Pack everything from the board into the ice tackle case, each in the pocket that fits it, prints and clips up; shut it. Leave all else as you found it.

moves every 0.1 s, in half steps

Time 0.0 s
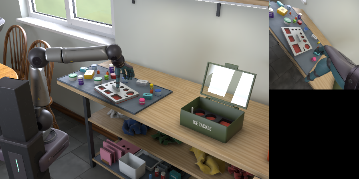C526 R479674626500600500537500593096t515488623i521606624m504606625r487607622l472604602e384624594

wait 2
Re500494500
Re500486500
R498502499e500476500
Re500468500
Re500462500
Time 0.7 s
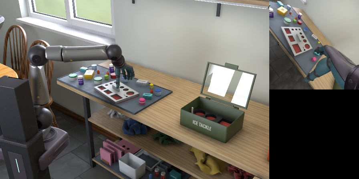C526 R479674626500600500537500593096t515488623i521606624m504606625r487607622l472604602e384621594

Re502456501
Re502452499
Re504448499
Re506446500
Re508446500
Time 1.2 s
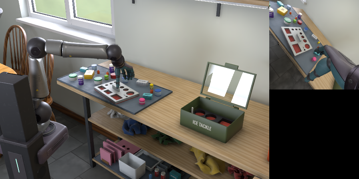C526 R479674626500600500537500593096t515488623i521606624m504606625r487607622l472604602e385612594

Re509446498
Re509450498
R501498498e511454499
Re511458499
Re509464498
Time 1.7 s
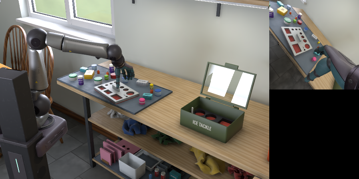C526 R479674626500600500537500593096t515488623i521606624m504606625r487607622l472604602e387601593

Re506470500
R498498499
hold
hold
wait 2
Ri501500500r500489501l500498501
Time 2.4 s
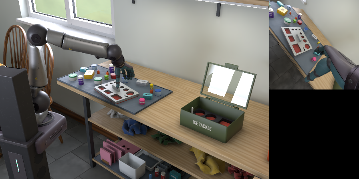C526 R479674626500600500537500593096t515488623i521606624m504606625r487607622l472604602e388598593

Ri502500500m501500500r500458494l502476507
Rm502500500r502436467l506446496
Ri502500500m502500500r503447447l507438468
Rr502475452l504460454
hold
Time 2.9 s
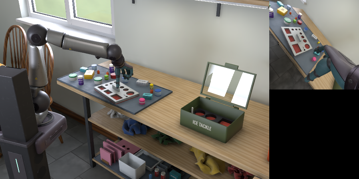C526 R479674626500600500537500593096t515488623i524605624m506606625r490540570l478538570e388598593

Rl501500485
Rt500501500i500499500m500499500r500500498l501500494
R500494500t500512501i500485501m500488500l501500496
R501486502
R507482504t500514501i500487500m500488500
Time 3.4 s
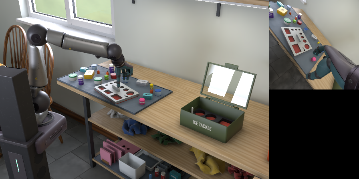C526 R479673626500600500537500593083t515497624i524593626m506597625r490540567l479539560e388598593

R512484508t500512500i500489500m500488500
R519494512t500513500i500488500m500488500
R525502515t500513500i500489500m500488500
R534512520t500505500i500495500m500494500
R539522524t500503500i500497500m500495500
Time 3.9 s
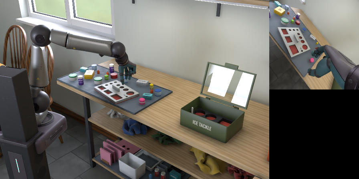C526 R483672629500600500537500593050t515514624i524578625m506581625r490540567l479539560e392598593

R544530527t500503500m500496500
R546534530i500497500m500498500r500500499
R546534530t501512498i499494499m500494498r500500497l500500498
R544534529t500503500i500498500m500498500r500500499l500500499
R544538527t500499500i500502500m501500500r500500501l500500501
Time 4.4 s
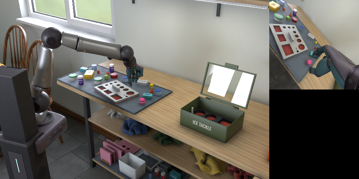C526 R493679635499600500537500593037t516522623i523573625m506575624r490540565l478539558e403602594

R546540528m500502501l500500501
R544544527
R540542526
R534542520
R526540518
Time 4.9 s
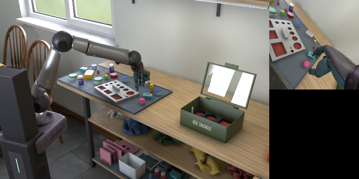C526 R502688640499600500537500593044t515517624i524577625m506577625r490540566l478539560e414606596

R521538512
R514536508
R507534504
R501528502
R498520499
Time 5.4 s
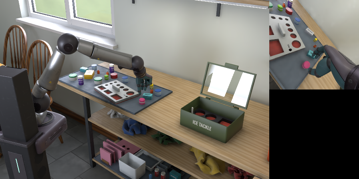C526 R505696643500600500537500593044t515517624i524577625m506577625r490540566l478539560e419609596

hold
hold
R498500499
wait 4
R496496499
hold
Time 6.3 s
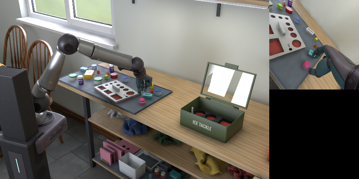C526 R505697643500600500537500593044t515517624i524577625m506577625r490540566l478539560e420610596

hold
hold
R499502498i500499500
R497520497
R497544495t500502500m500499500
R497562497t500501500
